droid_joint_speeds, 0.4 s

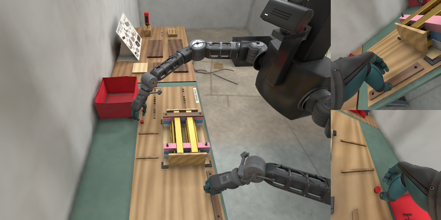R joints 88 34 -102 58 101 -41 -8, 735 -223 842, 0 -1 -100, 86 50 0, 31, tips 15 24 124, 24 70 125, 6 69 125, -10 40 66. L joints 69 77 -80 119 60 -51 36, 511 304 849, 0 0 -100, -97 26 0, 36, tips 15 -21 124, 23 -73 126, 6 -72 126, -10 -41 66. Torso joints 253. Base. Camera 810 600 1698, -19 -68 -70, -96 28 -1

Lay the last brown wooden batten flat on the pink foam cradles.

[0.00, 0.00, 0.00, 0.00, 0.00, 0.00, 0.00, 0.68, 0.000, 0.000, 0.000, 0.000, 0.000, 0.000, 0.000, 0.000, 0.000, 0.000, 0.000, 0.000, -0.04, -0.01, -0.02, -0.01, -0.05, 0.03, 0.04, 0.62, 0.000, 0.000, 0.000, 0.000, 0.000, 0.000, 0.000, 0.000, 0.000, 0.000, 0.000, 0.000, 0.000, 0.000, 0.000, 0.000]
